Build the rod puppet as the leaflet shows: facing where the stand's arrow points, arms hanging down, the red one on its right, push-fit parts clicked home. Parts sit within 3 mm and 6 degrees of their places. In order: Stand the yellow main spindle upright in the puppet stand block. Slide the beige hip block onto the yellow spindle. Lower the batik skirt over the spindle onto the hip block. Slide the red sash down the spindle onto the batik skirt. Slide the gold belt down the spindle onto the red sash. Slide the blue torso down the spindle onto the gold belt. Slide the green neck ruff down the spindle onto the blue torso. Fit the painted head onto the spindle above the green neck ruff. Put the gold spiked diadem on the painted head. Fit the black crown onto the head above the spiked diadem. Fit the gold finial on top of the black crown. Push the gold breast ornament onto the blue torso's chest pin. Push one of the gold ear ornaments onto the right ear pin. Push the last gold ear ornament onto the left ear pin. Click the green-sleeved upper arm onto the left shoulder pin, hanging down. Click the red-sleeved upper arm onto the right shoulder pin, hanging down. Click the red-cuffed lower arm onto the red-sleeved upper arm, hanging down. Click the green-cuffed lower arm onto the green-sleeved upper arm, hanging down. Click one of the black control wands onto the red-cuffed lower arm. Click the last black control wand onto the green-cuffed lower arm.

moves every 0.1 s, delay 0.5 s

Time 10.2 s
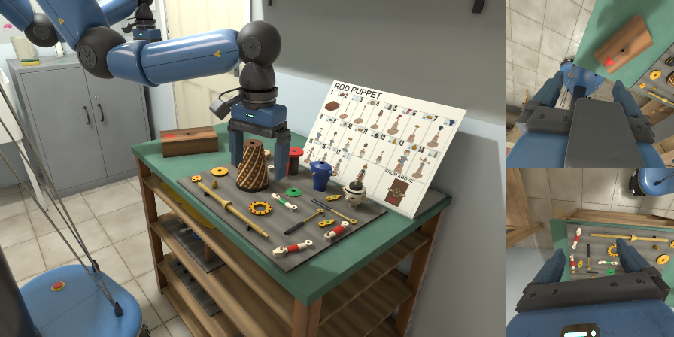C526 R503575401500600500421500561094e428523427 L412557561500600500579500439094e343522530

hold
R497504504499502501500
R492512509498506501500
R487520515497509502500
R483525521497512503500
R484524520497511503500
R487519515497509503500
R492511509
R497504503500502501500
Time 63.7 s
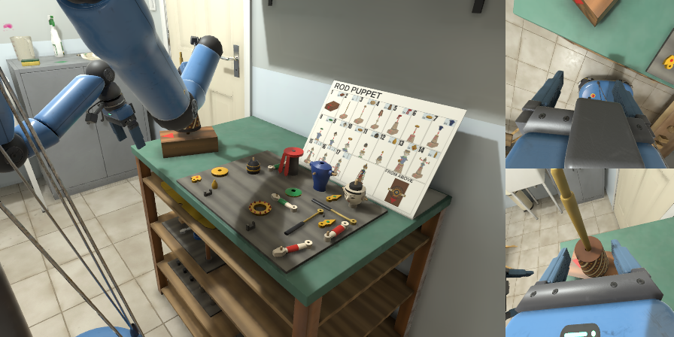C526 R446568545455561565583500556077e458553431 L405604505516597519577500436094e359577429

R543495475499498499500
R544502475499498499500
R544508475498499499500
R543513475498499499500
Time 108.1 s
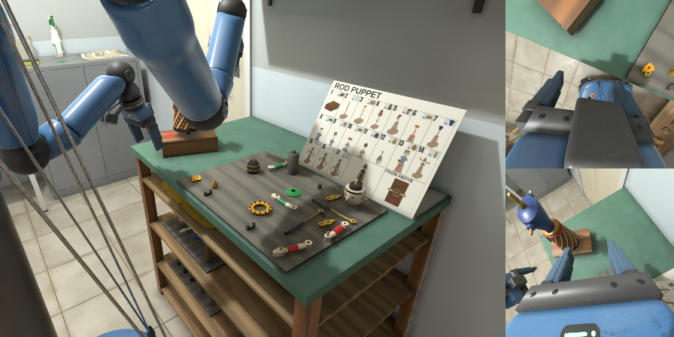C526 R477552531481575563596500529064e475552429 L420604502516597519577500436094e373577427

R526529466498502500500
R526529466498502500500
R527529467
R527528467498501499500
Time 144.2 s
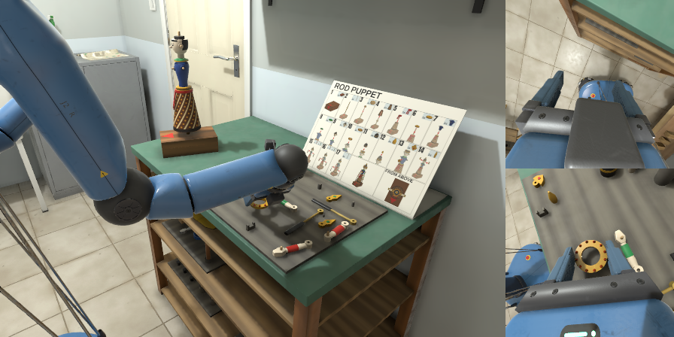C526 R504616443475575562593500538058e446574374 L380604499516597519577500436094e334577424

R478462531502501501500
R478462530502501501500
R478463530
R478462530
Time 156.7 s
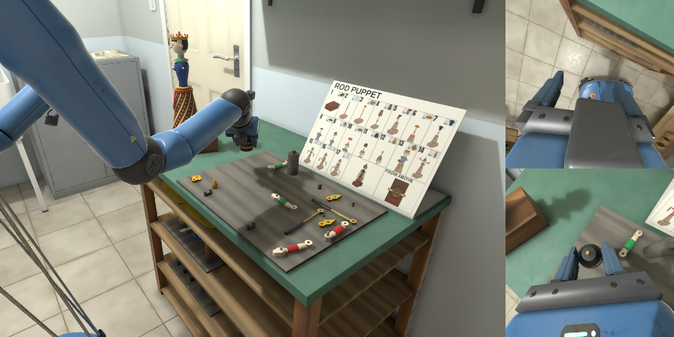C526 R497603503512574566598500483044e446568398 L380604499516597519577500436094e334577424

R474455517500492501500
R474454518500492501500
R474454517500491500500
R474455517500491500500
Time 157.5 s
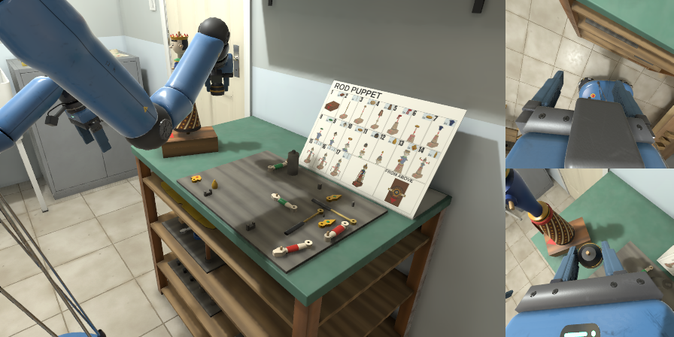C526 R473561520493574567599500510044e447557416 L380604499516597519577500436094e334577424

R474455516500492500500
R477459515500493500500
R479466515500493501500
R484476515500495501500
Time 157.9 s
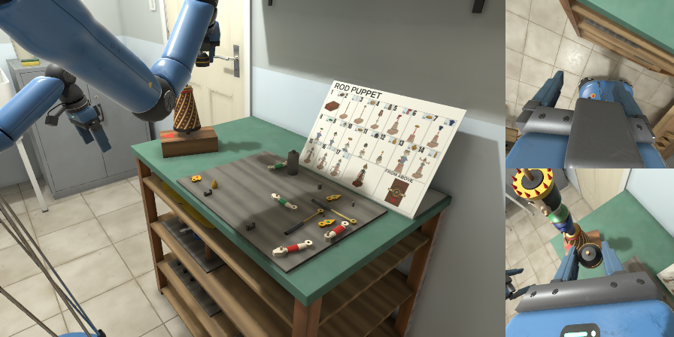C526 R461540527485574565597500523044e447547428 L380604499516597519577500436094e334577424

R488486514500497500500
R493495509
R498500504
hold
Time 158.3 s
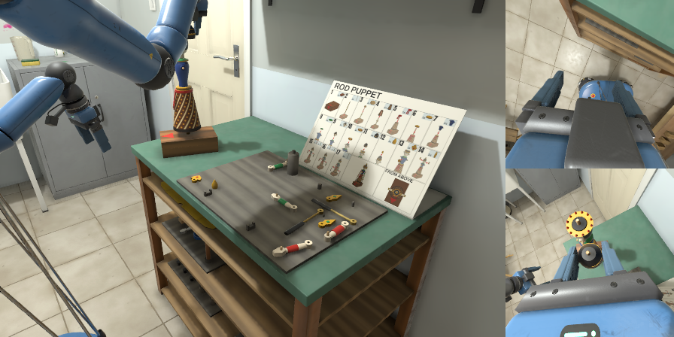C526 R451524534478575563594500533044e446532439 L380604499516597519577500436094e334577424

hold
hold
hold
hold
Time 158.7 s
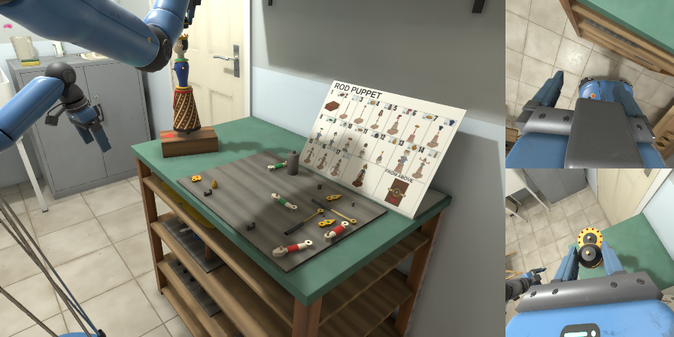C526 R446517540474575561592500538044e445524444 L380604499516597519577500436094e334577424

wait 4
R494500511
R489501522
R489502523
R491503519
R494503511
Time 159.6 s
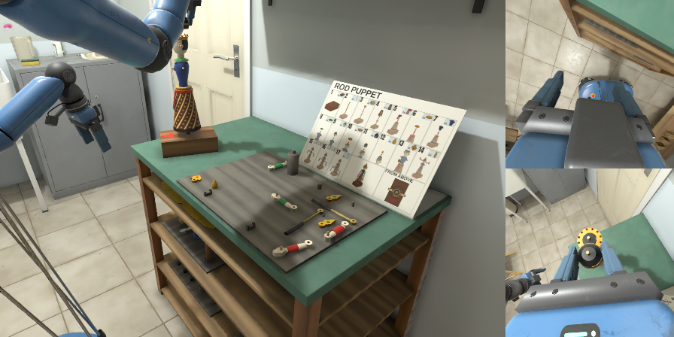C526 R446517540474575561592500538044e445524444 L380604499516597519577500436094e334577424

R499504503
R501506500
R501507500
R500505500
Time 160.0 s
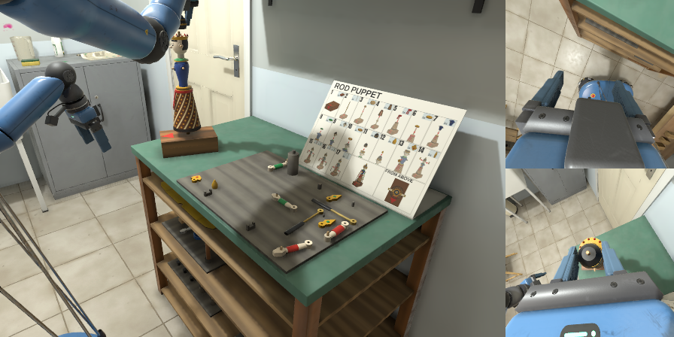C526 R443518547474575561592500538044e443519447 L380604499516597519577500436094e334577424

hold
hold
hold
hold
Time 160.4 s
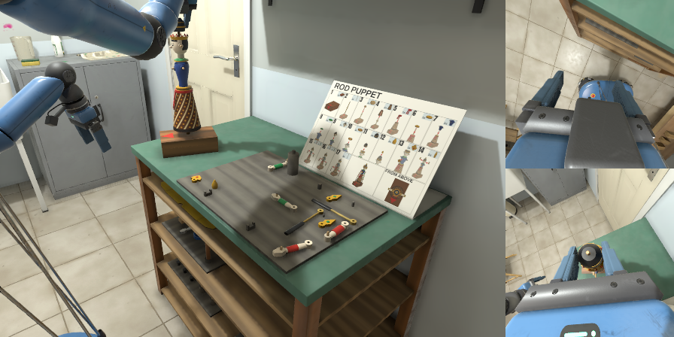C526 R441520550474575561592500538044e441518447 L380604499516597519577500436094e334577424

hold
R500503499
R500507499
R500507500
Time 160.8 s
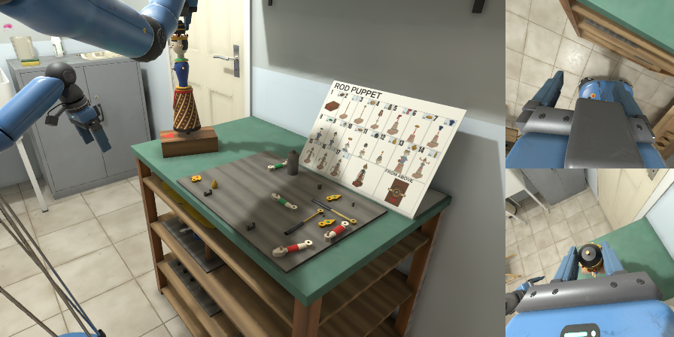C526 R441522550474575561592500538044e441519447 L380604499516597519577500436094e334577424

R500505500
R500508500
R500509500
R500509501
R500509501
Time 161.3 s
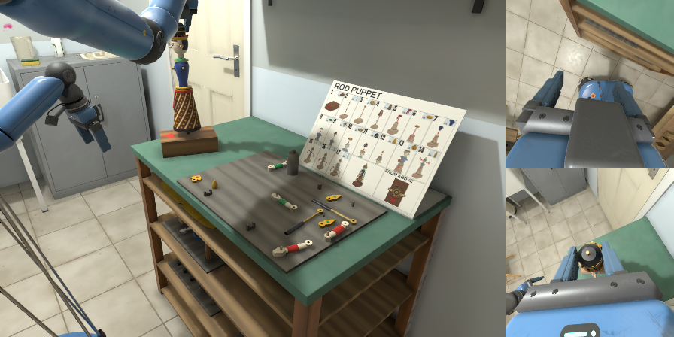C526 R441523550474574562592500538044e441520447 L380604499516597519577500436094e334577424

hold
hold
R500506501
R500504501
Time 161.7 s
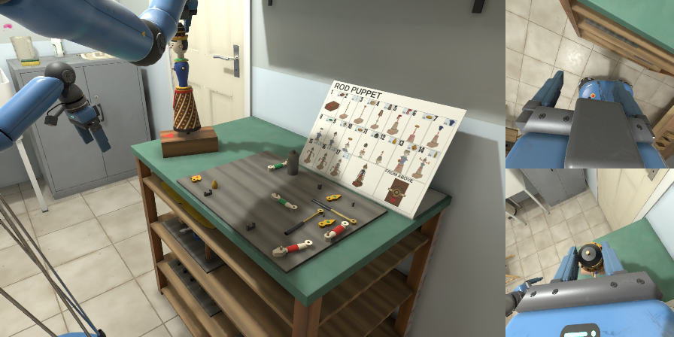C526 R441523550475574563592499538044e441521446 L380604499516597519577500436094e334577424

R500501501
R500498500
hold
hold
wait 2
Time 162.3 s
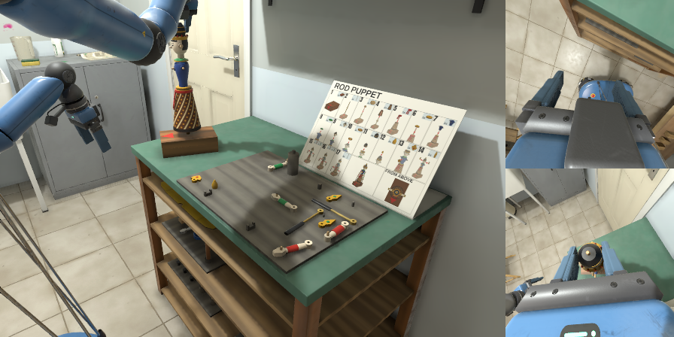C526 R441523550474574562592500538044e441521446 L380604499516597519577500436094e334577424

R500499500501500500515
R500500500
R500500499
hold
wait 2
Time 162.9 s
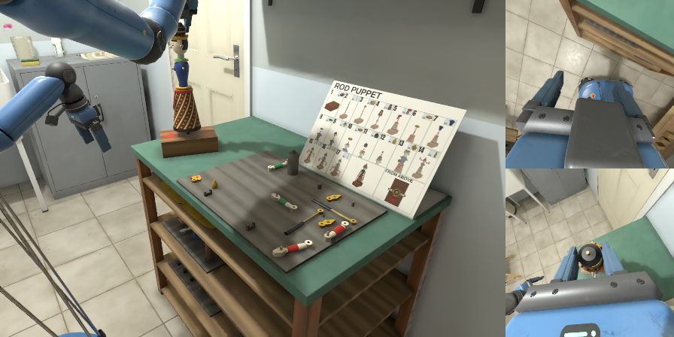C526 R441524550474575561592500538044e441520447 L380604499516597519577500436094e334577424

hold
R501489496
R503478491
R501470483499500500500
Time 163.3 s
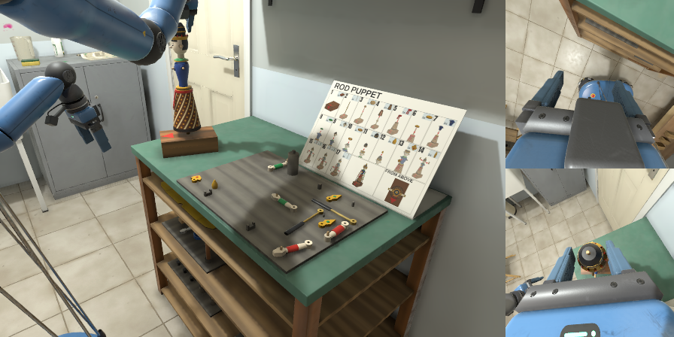C526 R441524550474574562592500538059e441521446 L380604499516597519577500436094e334577424

R498471475498500499500
R500484468499501499500
R503502463500503500500
R508521467502505502500
R512536473504505502500
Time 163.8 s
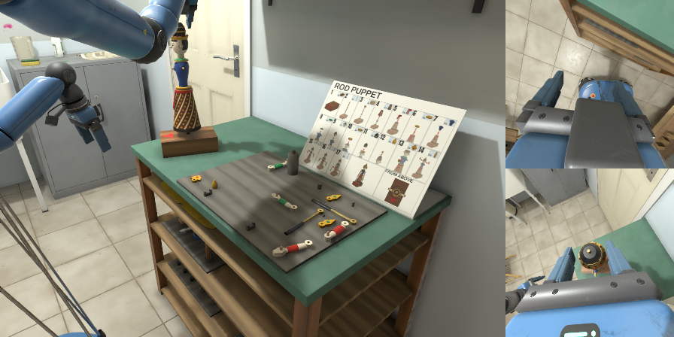C526 R442519548475574562592500538059e442519447 L380604499516597519577500436094e334577424

R515544478504505502500
R515545481504505502500
R514545481504505501500
R513544480504505501479
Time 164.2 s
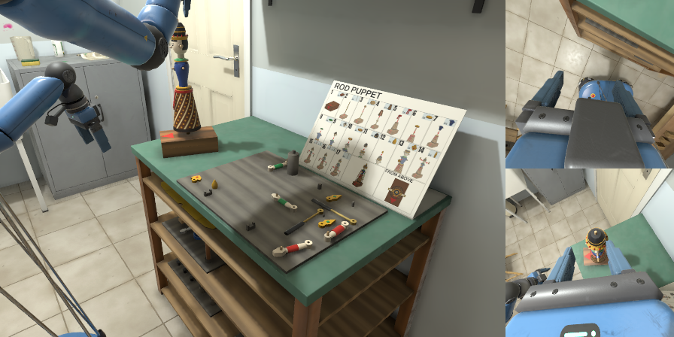C526 R442512535477575562593499536059e443525444 L380604499516597519577500436094e334577424

R514543479504505501500
R514543477503504501500
R514543476501503500500
R514543474500503500500
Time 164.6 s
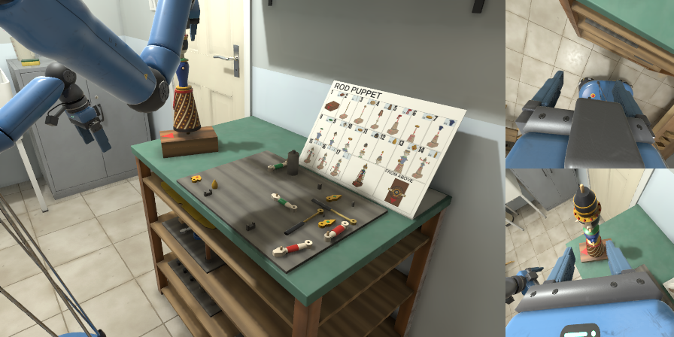C526 R448529525480570569596500528059e443545430 L380604499516597519577500436094e334577424

R514541473
R513541472500501500500
R513540470499501500500
R513539469498501499500
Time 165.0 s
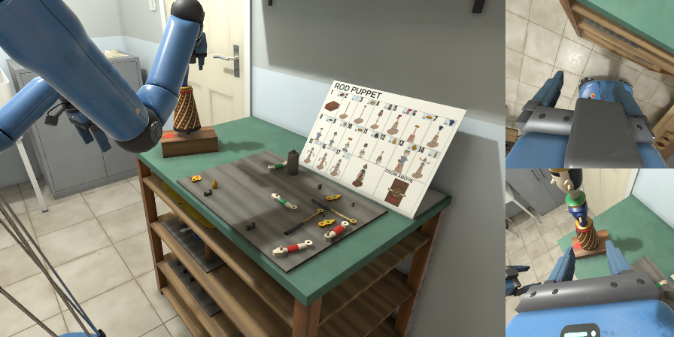C526 R454547516484566574598500522058e442560413 L380604499516597519577500436094e334577424

R512538468497501499500
R512538467496500500500
R513538467496500500500
R512538467496500499500
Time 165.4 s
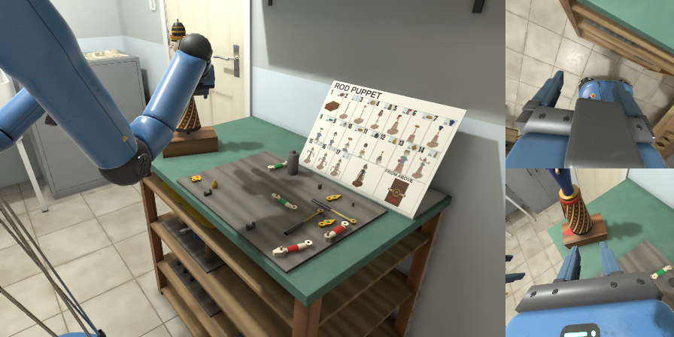C526 R460568503486565575598500518038e439570397 L380604499516597519577500436094e334577424

R512538467496499499500
R511537468496499499500
R509534475497500499500
R507530483498500499500
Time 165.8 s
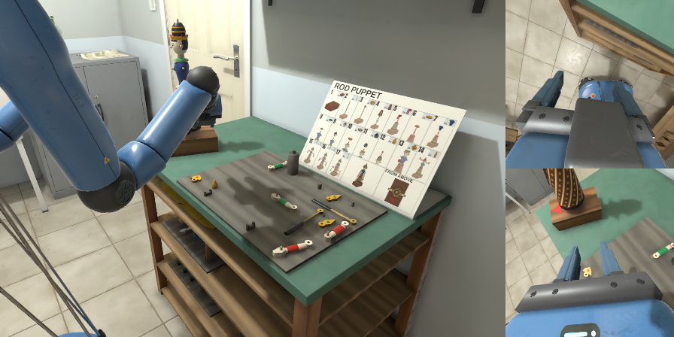C526 R466585489487568572599500517038e435574383 L380604499516597519577500436094e334577424

R504525491498500500500
R502520496
R501511500
R500503500
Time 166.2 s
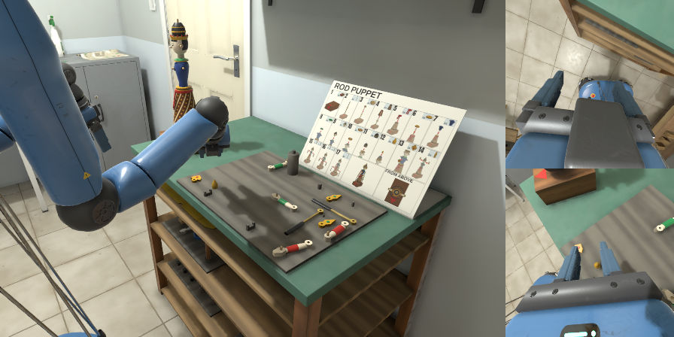C526 R471602474488572568598500518038e430576373 L380604499516597519577500436094e334577424

hold
hold
R500500500
hold
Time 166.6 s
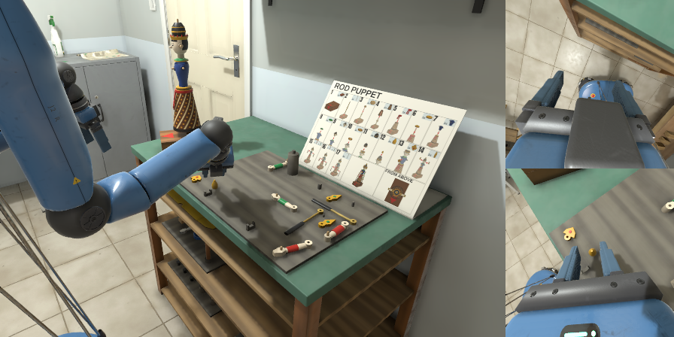C526 R473613469488574566598500518038e428577370 L380604499516597519577500436094e334577424

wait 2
R500507503
R499515506
R499515507500500499500
R499513505
R499511504
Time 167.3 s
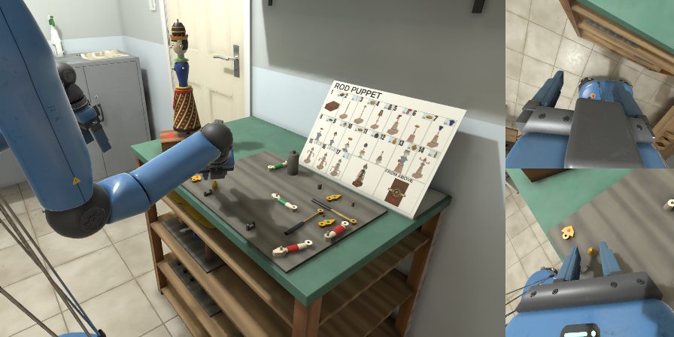C526 R473614469488574566598500518038e428577370 L380604499516597519577500436094e334577424

R499509503
R500505502
hold
hold
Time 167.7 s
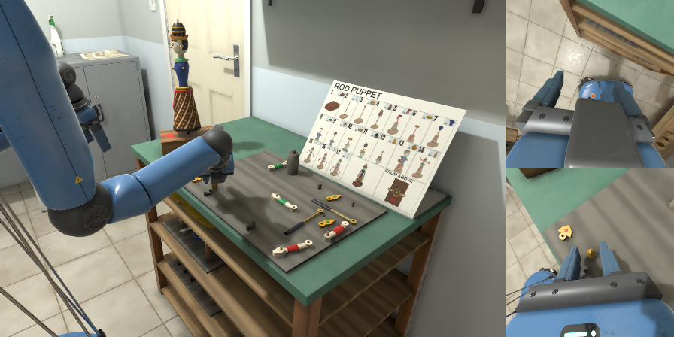C526 R473619472488574566598500518038e429577371 L380604499516597519577500436094e334577424

R500499499500500500462
hold
hold
hold
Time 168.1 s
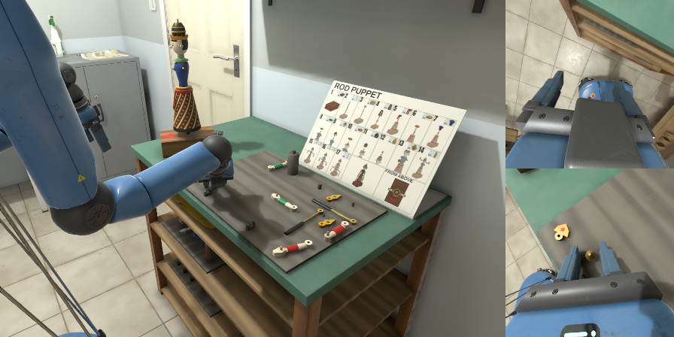C526 R473623473488574566598499518038e430577372 L380604499516597519577500436094e334577424

hold
hold
hold
hold
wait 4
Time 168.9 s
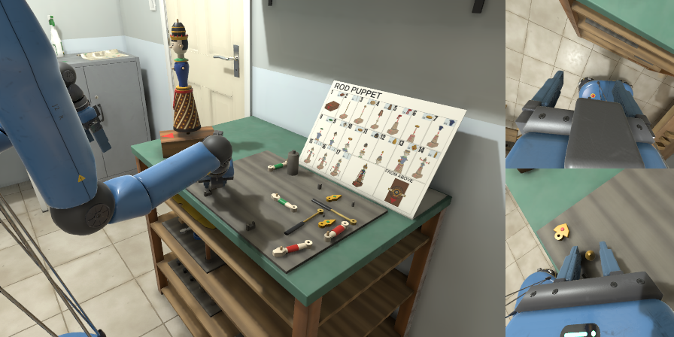C526 R473623473488574566598499518030e429577372 L380604499516597519577500436094e334577424

R500488501
R499475502
R497468508499499500500
R494464515500498500500
R491459522500498500500
R489456526500498501500
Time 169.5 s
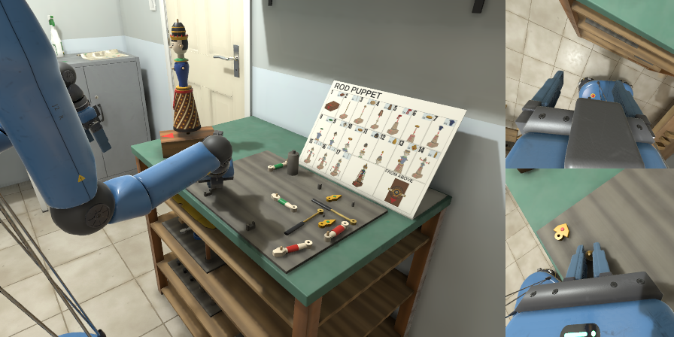C526 R473623473488574566598499518017e429577372 L380604499516597519577500436094e334577424

R488455528500497501500
R488455528500497500500
R488455528500497500500
R488455528500497500500
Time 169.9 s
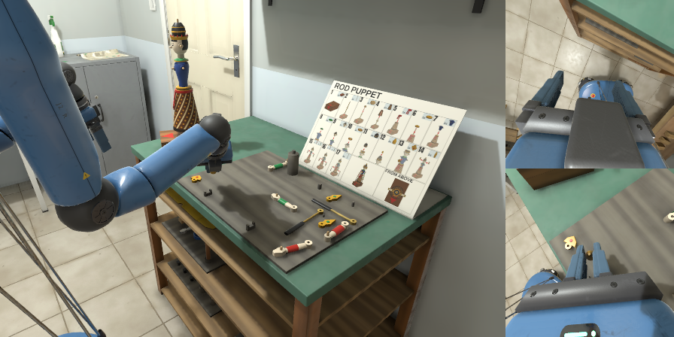C526 R472610476488574566598499519017e431576375 L380604499516597519577500436094e334577424

R488455528500497500500
R488455527500497500500
R489455527
R489455528500498500500
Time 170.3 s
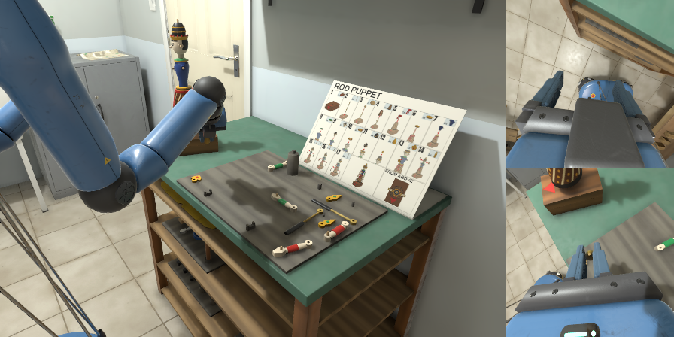C526 R467590488485575565597499523017e436574386 L380604499516597519577500436094e334577424

R488455527500497500500
R488454527501497500500
R489455527501497500500
R488455528500497501500
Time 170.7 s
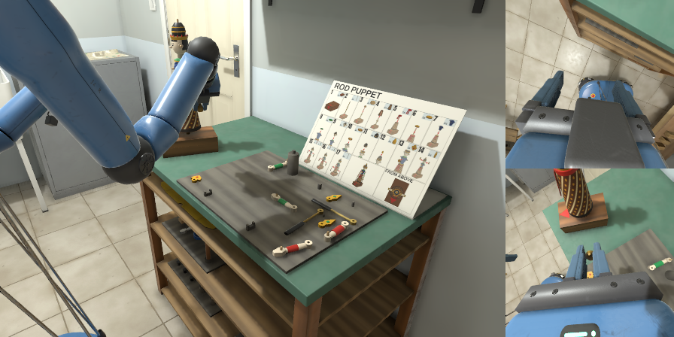C526 R461570501482575564596499527017e441567401 L380604499516597519577500436094e334577424

R488455528500498500500
R488455527500498500500
R489454527501498500500
R489455527501497500500
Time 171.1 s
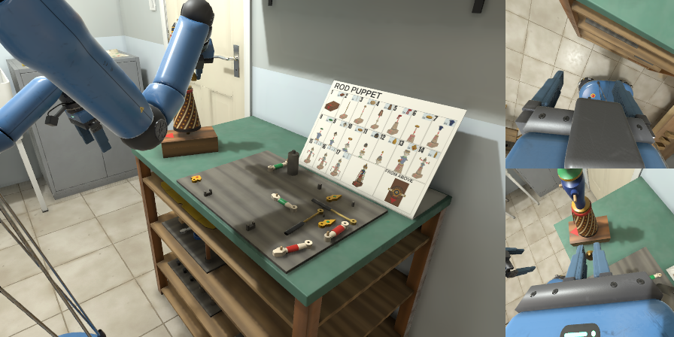C526 R456550513480575564595499531017e445556418 L380604499516597519577500436094e334577424

R489460525
R490466522500498500500
R491477520
R493487517
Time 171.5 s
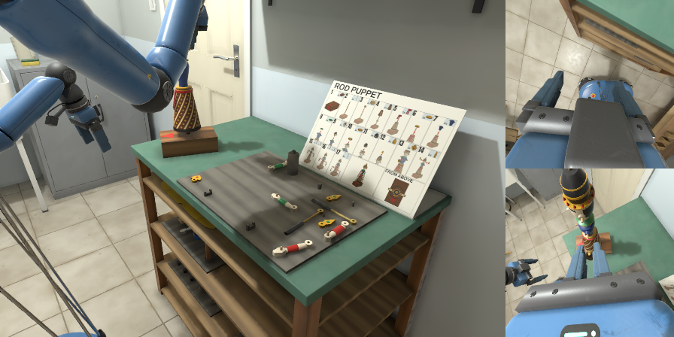C526 R451530526477575562594500534017e446541433 L380604499516597519577500436094e334577424

R496495511501500500500
R498499504
R500501501
hold
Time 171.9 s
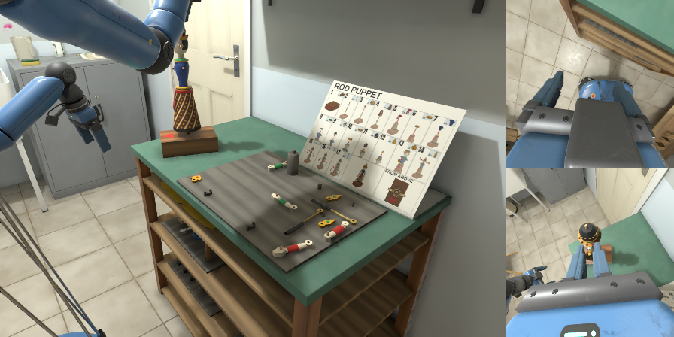C526 R447513537475575562593500538017e445523444 L380604499516597519577500436094e334577424

hold
hold
hold
hold
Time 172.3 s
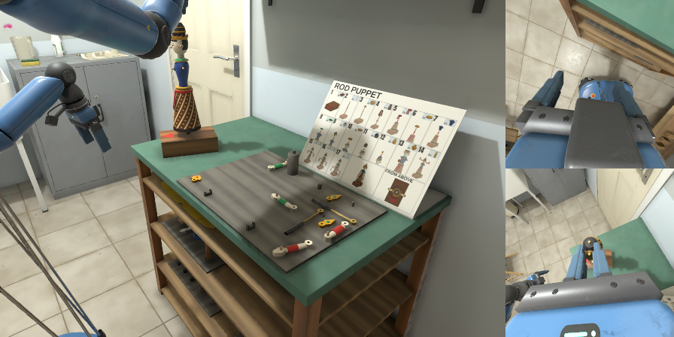C526 R444509542475574562592500538017e444517447 L380604499516597519577500436094e334577424

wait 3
R495500509
R491501517
R491502517
R494503513
R497504507
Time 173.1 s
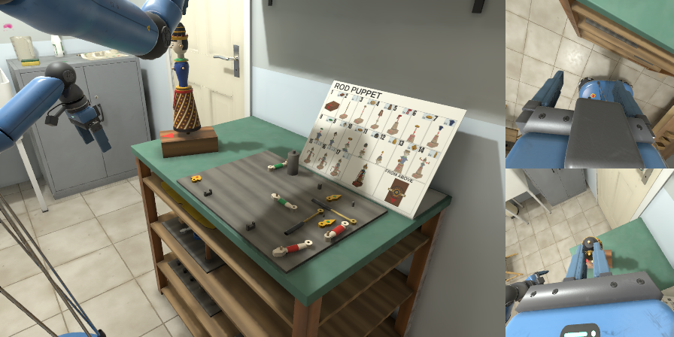C526 R445510542475574562592500538017e444518447 L380604499516597519577500436094e334577424

R500504501
R501506499
R500507499
R500505500
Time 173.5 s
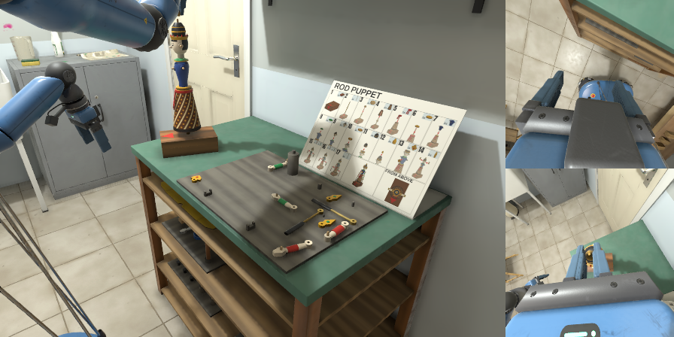C526 R442511549474574562592500538017e442514449 L380604499516597519577500436094e334577424

hold
hold
hold
hold
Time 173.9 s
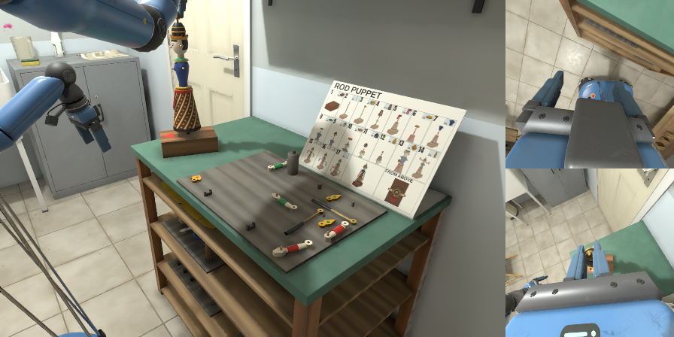C526 R441513550475574562592500538017e442514449 L380604499516597519577500436094e334577424

hold
R499502500
R499505500
R500505500
R500505499
R500506500
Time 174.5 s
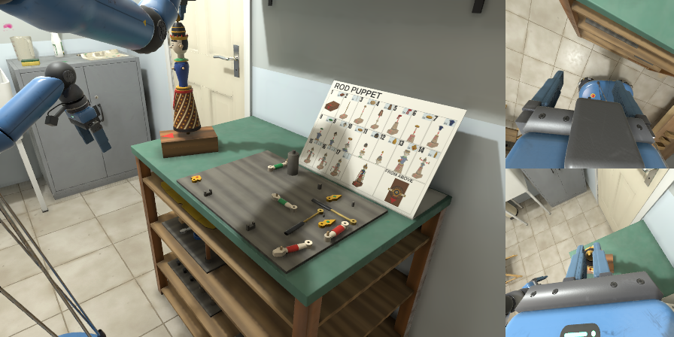C526 R441514550475574562592500538017e442515448 L380604499516597519577500436094e334577424

R500507500
R500507500
hold
hold
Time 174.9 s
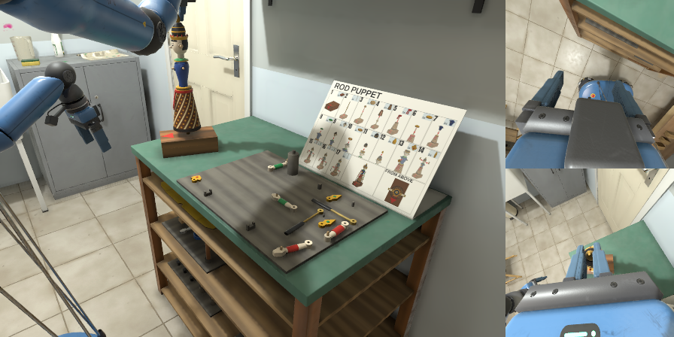C526 R441515550475574562592499538017e442516448 L380604499516597519577500436094e334577424

R500505501
R500503501
R500500500
R500498500
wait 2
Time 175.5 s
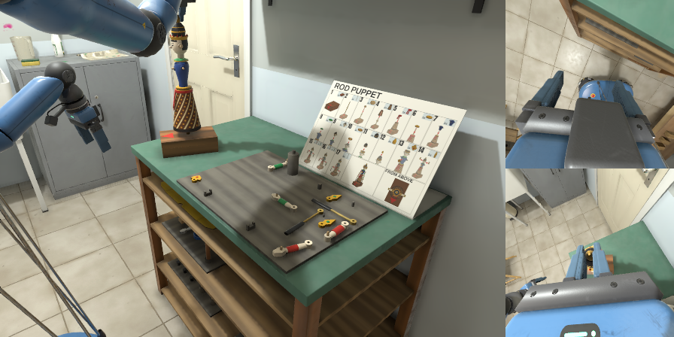C526 R441515550475573563592499538017e442516448 L380604499516597519577500436094e334577424

R500497499
hold
R500497499500500500514
R500499499
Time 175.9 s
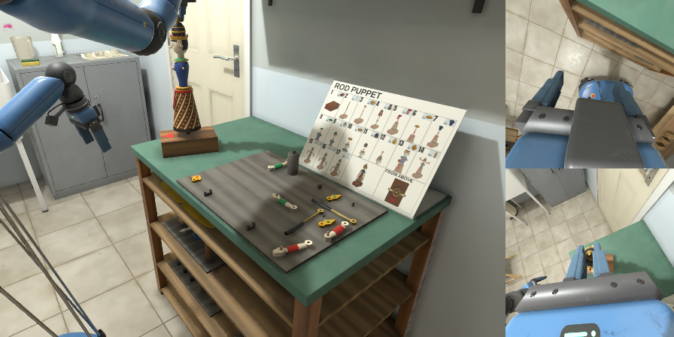C526 R441515550475574562592500538017e442515448 L380604499516597519577500436094e334577424

hold
R499500498
hold
R500501500
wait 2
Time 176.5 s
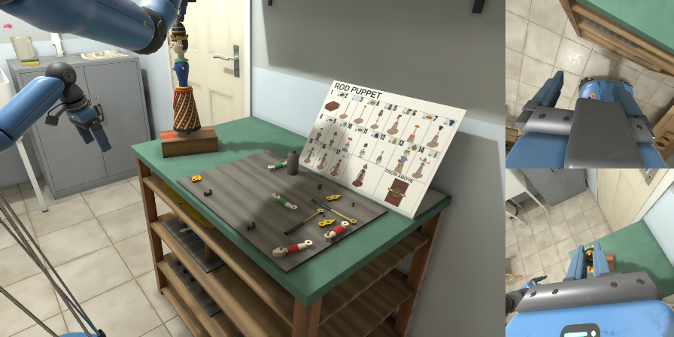C526 R441515550475574562592500538017e442515448 L380604499516597519577500436094e334577424

hold
hold
hold
hold
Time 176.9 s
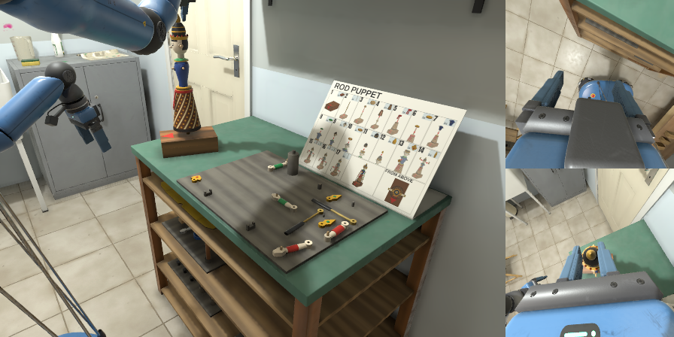C526 R441515550475574562592500538031e442515448 L380604499516597519577500436094e334577424

R501491497 L511501498500499500460
R503483492 L523502495500498500460
R507482485500499499500 L534503492500497500460
R511487478499498499500 L543503491500496500500
R514495472498498499500 L548504490500496499466
R516502469497497499500 L548504489500496499500
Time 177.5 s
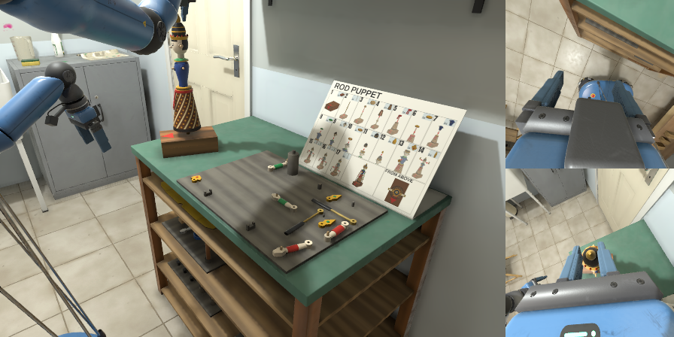C526 R441515550475575562592500538031e442515448 L381604499516597519577500436094e334577424

R513505474497497500500 L548504489500496499500
R509504482498498500500 L548504490500495499500
R504503491 L548505490500495499500
L547505490500496499500
